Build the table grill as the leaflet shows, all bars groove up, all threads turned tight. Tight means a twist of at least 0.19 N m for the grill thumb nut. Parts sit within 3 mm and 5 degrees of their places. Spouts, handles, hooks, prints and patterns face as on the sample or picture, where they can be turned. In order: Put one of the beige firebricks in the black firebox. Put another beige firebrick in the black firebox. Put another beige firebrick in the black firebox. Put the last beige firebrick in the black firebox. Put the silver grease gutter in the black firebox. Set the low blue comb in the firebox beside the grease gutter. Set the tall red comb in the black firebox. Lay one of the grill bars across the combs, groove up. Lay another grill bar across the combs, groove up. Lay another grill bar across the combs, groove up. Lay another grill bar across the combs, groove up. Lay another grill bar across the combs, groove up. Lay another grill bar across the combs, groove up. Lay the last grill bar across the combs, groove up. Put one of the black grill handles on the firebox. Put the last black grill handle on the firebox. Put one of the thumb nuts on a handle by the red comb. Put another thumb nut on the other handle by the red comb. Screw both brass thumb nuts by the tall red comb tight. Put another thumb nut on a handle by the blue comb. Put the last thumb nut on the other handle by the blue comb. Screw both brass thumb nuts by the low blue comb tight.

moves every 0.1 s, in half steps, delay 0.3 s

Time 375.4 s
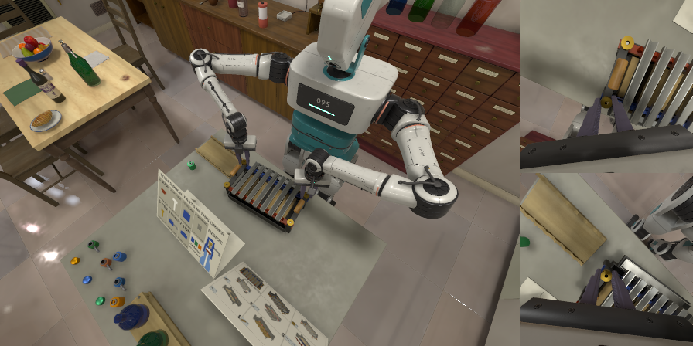C559 R476713388500600500599500490025e441627452 L544713343500600499401500511026e602623300

R500502500500576500500 L500502500500582500500
R500502500500594500500 L500500500499600498500
R499502498500598500500e497500500 L500500500499604498500e498492501
R499502498500598500500 L502500499499604498500
R499502498500598500500 L502500499498604497500
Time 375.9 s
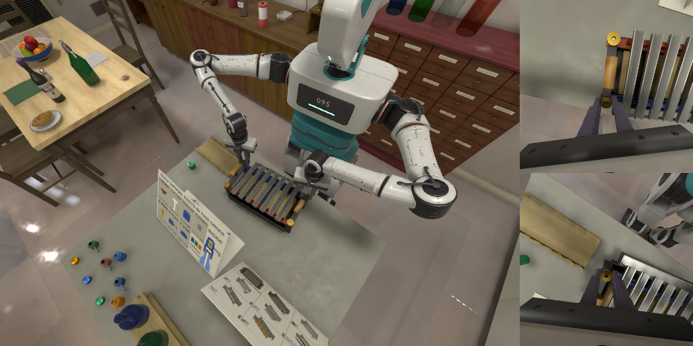C559 R477714388500600500592500461025e441628452 L544714343499600499409500541026e602624300

R497502500500598500500e500502503 L502500499498604497500
R498502501500598500500 L502500499498604497500
R498502501500598500500 L502500499498604497500e494488502
R498502501500598500500 L502500496496604498500
R498502501500598500500e500500503 L502500496496604498500
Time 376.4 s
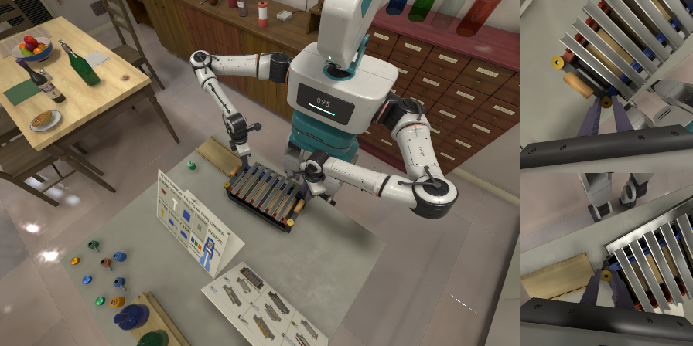C559 R477714388500600500525500403025e441629452 L544714343499600500483500598026e602623300

R498502501500592500500 L502500496496602498500
R498502501500558500500 L502500496496604498500
L502500496494604499500
L502500496494604499500e492494503
L499500496497604500500
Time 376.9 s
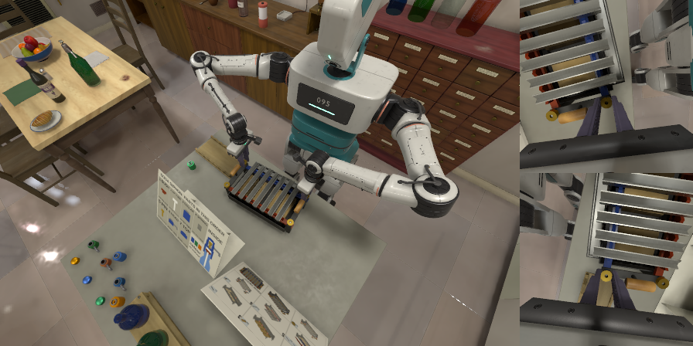C559 R477714388500600500439500420025e441629452 L544714343499600501571500570026e602622300

L499500496497604500500e497492502
L499500496497604500500
L499500496497604500500
L499500496497602500500e500492500
L499500496497602500500
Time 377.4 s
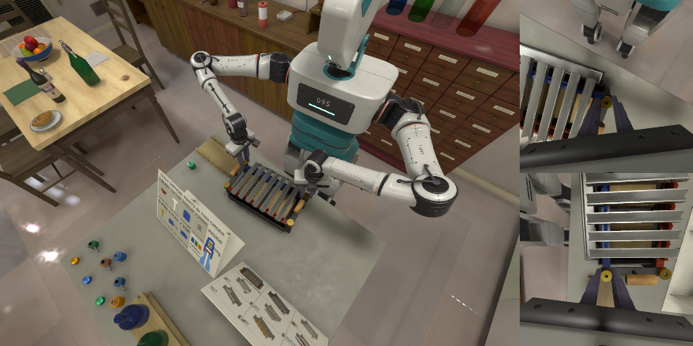C559 R477714388500600500432500426025e441630452 L544714343500600500598500480026e601621301

L499502496497604500500
L498502497497604500500
L498502497497604500500e494494502
L498502497497604500500
L498502497497596500500
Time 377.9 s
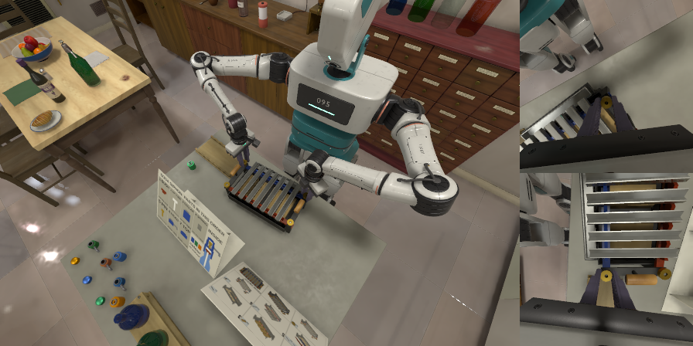C559 R477714388500600500432500426025e441630452 L544714343500600500539500408026e601621301

R498502501501500502500 L499502498497560500500
L499500498497522500500
hold
hold
R498502501500454500510 L499502498498454501510
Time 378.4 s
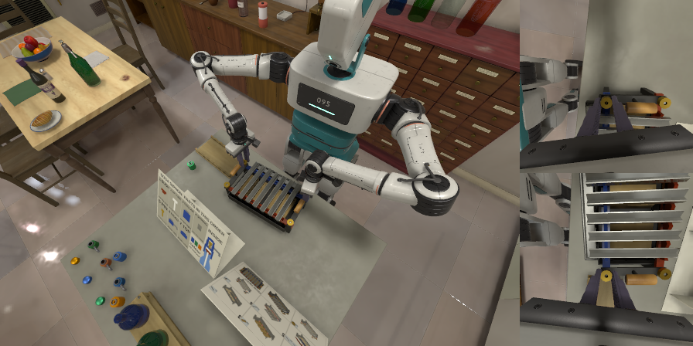C559 R477714388500600500432500426025e441630452 L544714343500600500457500410026e601620301

R498502501500408500507e500494500 L499502498498408501506e498494501
R498502501500390500500 L499502498498392501500
R498504501500388500500 L498502497498390501500
R498502501500388500500e500496500 L498502497498388501500
R500500500498390501500 L500500500500388500500
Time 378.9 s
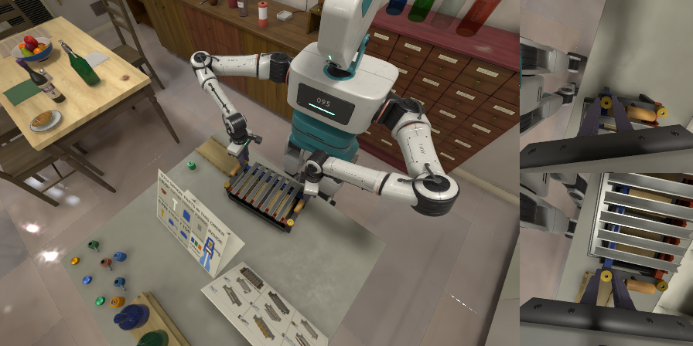C559 R477714388500600500459500409025e441629452 L544714343500600500487500401026e601620301

R502498499498390501500 L501500502500390500500
R500500500500390500500e501494494 L500500500501390502500e503500500
R500500500501390502500 L500500500500392503500
R500500500500390500500 L500500500498392501500
R500500500500390500500 L500500500501390502500
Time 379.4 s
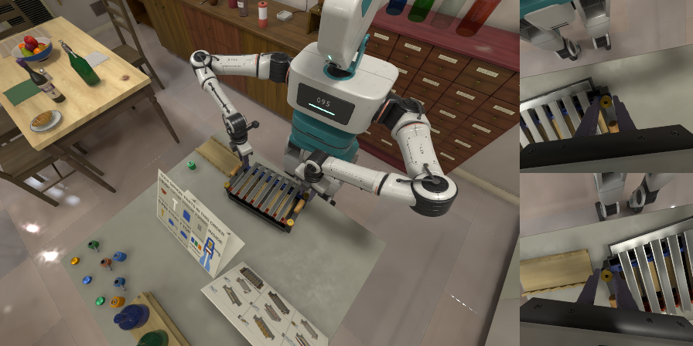C559 R476714388500600500558500419032e441629452 L544714343500600499579499438032e601621301

R500500500500392500500e500494497 L498500501501390502500
R502500499500392500500 L500500500501390502500
R500500500500390500500 L500500500501390502500e498498501
R500500500500390500500 L500500500500390500500
R499500498500390500500 L500500500500392500500
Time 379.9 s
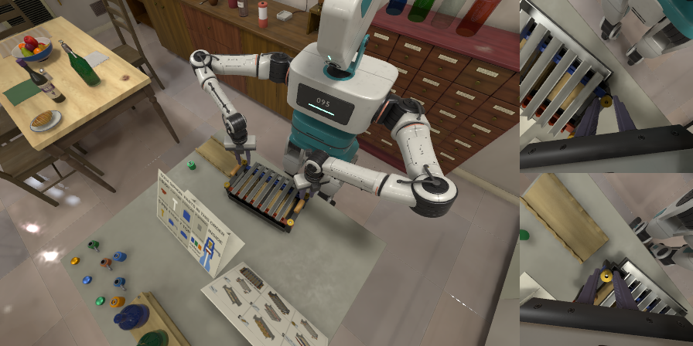C559 R476714388500600500600500508032e441628452 L544714343500600499594501535032e601622300

R500500500500390500500e500494500 L500500500500392503500
R500500500500390500500 L500500500500390503500e504502499
R500500500500390500500 L500500500501390502500
R500500500500392500500 L500500500500390500500
R500500500498392501500e500494503 L500500500500390500500e496502501
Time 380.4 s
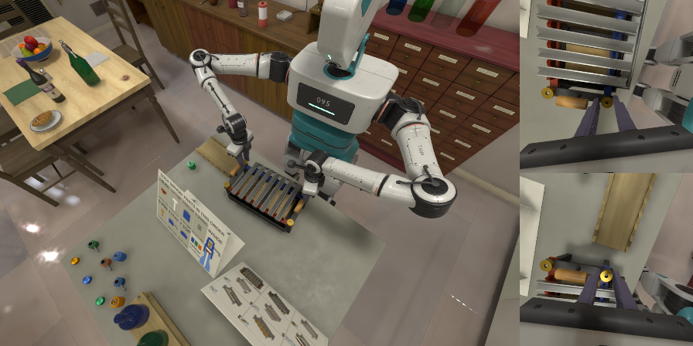C559 R476714388500600500544500590032e441627451 L544714342500600499518501598032e601623300

R500500500498390501500 L500500500501390502500
R500500500500390500500 L500500500501390502500
R500500500500390500500 L501500502500392500500
R500500500500390500500e500492497 L500500500500392500500e498500501
R500500500500390500500 L500500500498390501500
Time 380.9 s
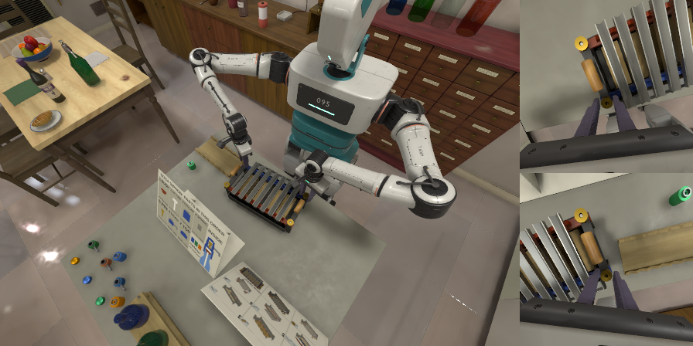C559 R476714388500600500446500584032e441626451 L544714342500600499425501566032e602624300

R500500500500390500500 L500500500498390501500
R500500500500406500468 L500500500501406502468
R500500500500482500500 L500500500501482502500e504498499
R500500500500564500500 L500500500500562500500
R500500500500602500500e500498497 L500500500499602498500
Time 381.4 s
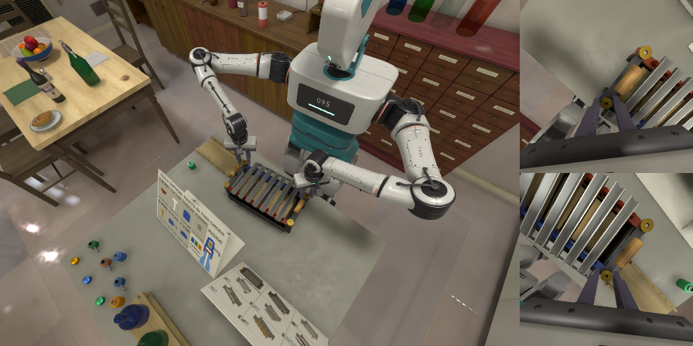C559 R476714388500600500400500497032e441625451 L544714343500600498405499470032e602625300

R500500500500610500500 L500502500499610498500
R500500500500610500500 L500502500499610498500
R500500500500610500500e500502503 L500502500499610498500e492492503
R500500500500610500500 L500502500499610498500
R500500500500610500500 L502502499498608497500
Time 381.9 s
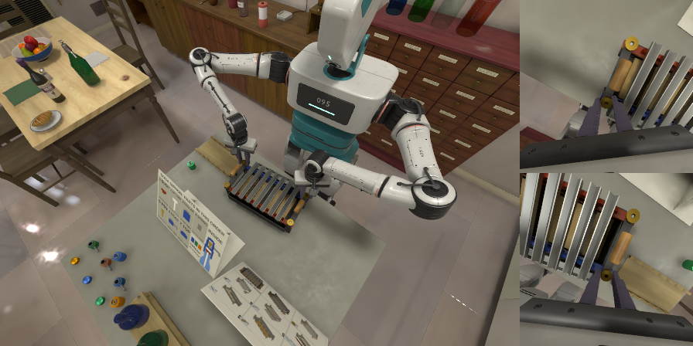C559 R476714388500600500409500542026e441625451 L544714343499600499401499515026e602625300

R500500500500608500500e500500500 L502502499498608497500
R500500500500608500500 L502502499498610497500
R500500500500610500500 L502502499496610498500
R500500500500610500500e500502503 L503502498496610498500e492490503
R500500500500610500500 L503502498496610498500
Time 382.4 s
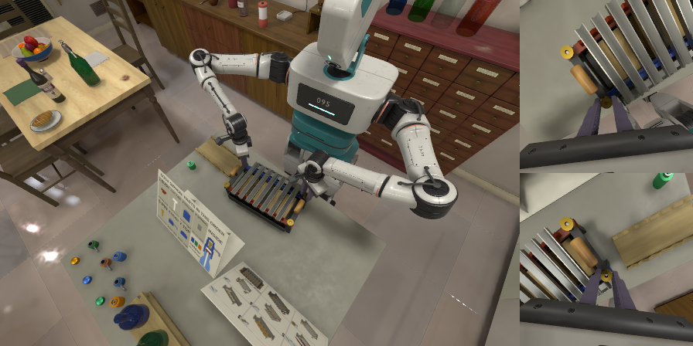C559 R476714388500600500489500599026e441626451 L544714343499600500461500592026e602623300

R500500500500610500500 L502502496496610498500
R500502500500610500500e500504503 L502502496494610499500
R500502500500610500500 L502502496494610499500
R500502500500610500500 L502502496494610499500e494488502
R500502500500610500500 L501502494496610501500
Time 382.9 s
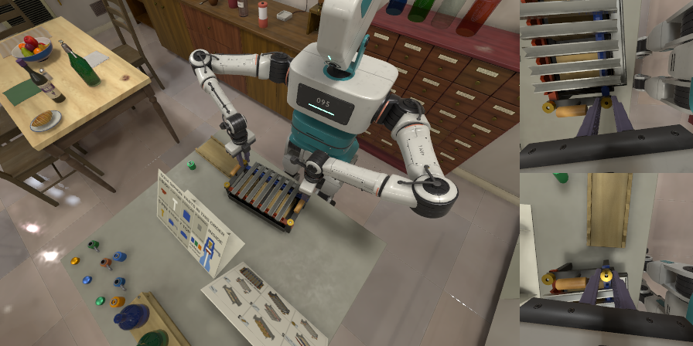C559 R476714388500600500579500561026e441628451 L544714343499600501559500580026e602623300

R500502500500610500500e500498500 L501502494497610500500
R500502500500610500500 L499502496497608500500
R500502500500608500500 L499502496497608500500
R500502500500608500500 L499502496497610500500
R500502500500610500500e501500502 L499502496498610501500e497494502
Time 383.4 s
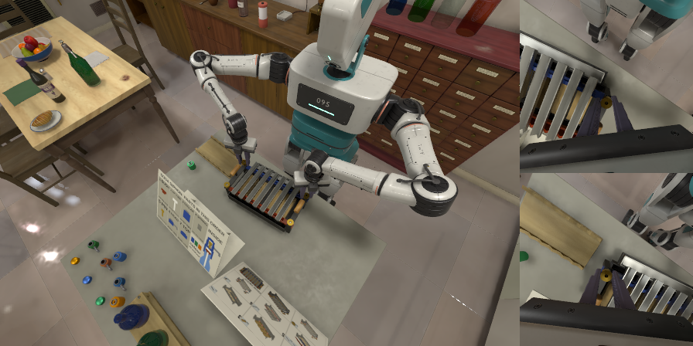C559 R476714388500600500593500463026e441628451 L544714343500600500600500490026e601621301

R500502500500610500500 L499502496498610501500
R500502500500610500500 L498502497497610500500
R500502500500610500500 L498502497497610500500
R500502500500610500500e500500500 L498502497498608501500e497496502
R500502500500602500500 L498502497498602501500
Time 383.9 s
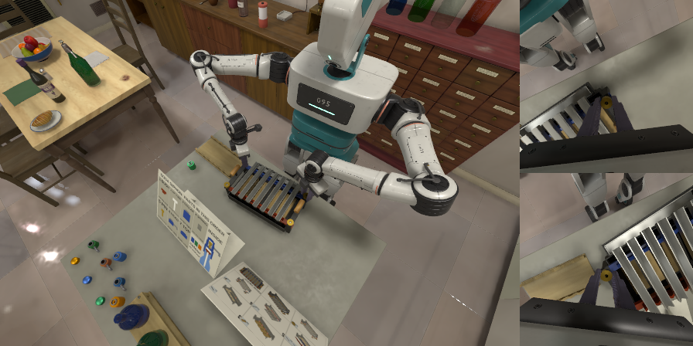C559 R476714388500600500517500401026e441629452 L545714343500600500543500410026e601620301

R500502500500564500500 L498502497498564501500
L499502498498524501500
hold
hold
R500502500500454500510 L499502498498452501510
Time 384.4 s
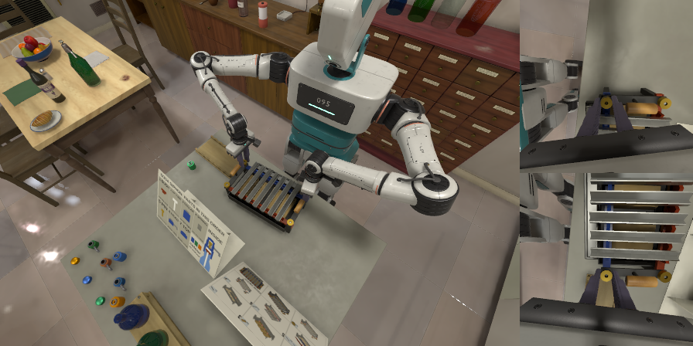C559 R476714388500600500434500425026e441630452 L545714343500600500458500409026e601620301

R500502500500408500506 L499502498498406501506e498496501
R500502500500390500500e500492497 L499502498498390501500
R500502500500388500500 L498502497498388501500
R500502500500388500500 L497502500498388501500
R500500500500390500500 L498500501500390503500
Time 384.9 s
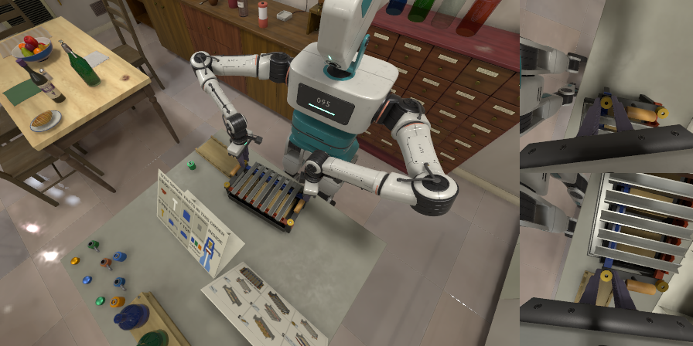C559 R476714388500600500460500408026e441630452 L545714343500600500487500401026e601620301

R498498501500392500500e502496496 L500498500500390503500
R500498500500392500500 L502500499501390502500
R500500500500390500500 L500500500500390500500e497500500
R500500500500390500500 L498500501500390500500
R500500500500390500500 L498500501501390502500
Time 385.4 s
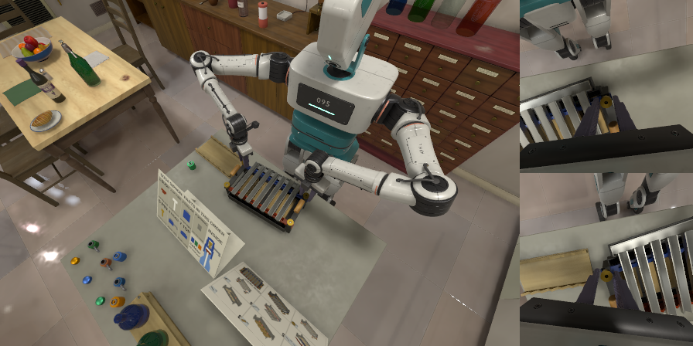C559 R476715388500600500558500419032e441629452 L544714343500600499579500439032e601621301

R500500500500390500500e500494497 L500500500500390503500e504502499
R500500500500390500500 L502500499500392503500
R500500500498392501500 L500500500501392502500
R500500500500392500500 L500500500501390502500e500502500
R500500500500390500500 L500500500500390500500
